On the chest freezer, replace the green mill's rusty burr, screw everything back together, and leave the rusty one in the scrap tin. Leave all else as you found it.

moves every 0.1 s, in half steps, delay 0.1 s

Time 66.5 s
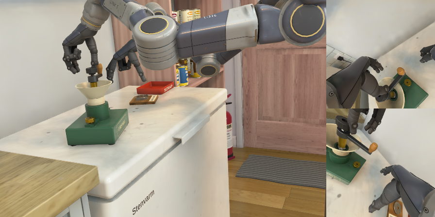C515 R469552549500600500401500515096t515488623i524605624m506606625r490540566l479539560e543548584 L440535515500600500593500464047t517484625i523422626m506422626r490460566l479461560e502513442

L502500444
L531500449t496506500
L549500475t499509500e504512460
L555498505t500507500
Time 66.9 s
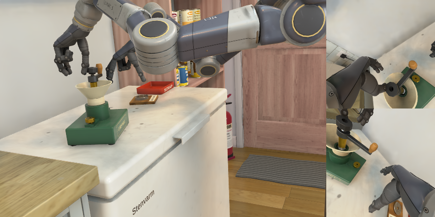C515 R469552548500600500401500515096t515488623i524605624m506606625r490540566l479539560e543548584 L439534505500600500593500464043t513480624i523422626m506422626r490460566l479461560e503515435

L541498531t501504500
L518500547t502501500
L489500546t502498500
L465498533
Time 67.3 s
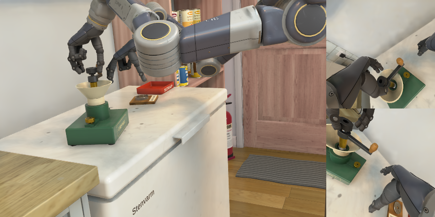C515 R469552548500600500401500515096t515488623i524605624m506606625r490540566l479539560e543548584 L447534510500600500593500464050t514487624i523422626m506422626r490460566l479461560e503515436

L456498505t500497500
L455498478
L473498457t498498500
L498498443t496501500
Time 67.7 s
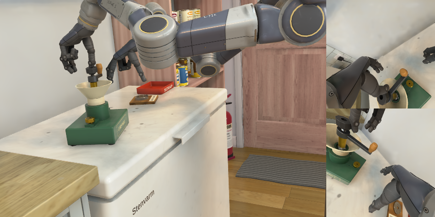C515 R469552549500600500401500515096t515488623i524605624m506606625r490540566l479539560e543548584 L439534514500600500593500464045t518482624i523422626m506422626r490460566l479461560e502513442

L526500448t495505501e503512448
L549500467t497508501
L553498499t500506501
L544500528t501502500
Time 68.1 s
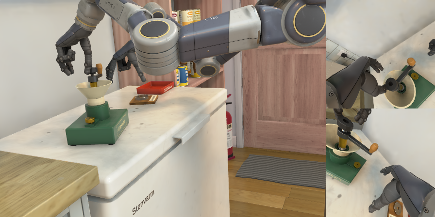C515 R469552548500600500401500515096t515488623i524605624m506606625r490540566l479539560e543548584 L442534504500600500593500464046t513483625i523422626m506422626r490460566l479461560e503515432

L519500545t502500500
L494498549
L469498534
L453498512t500498500
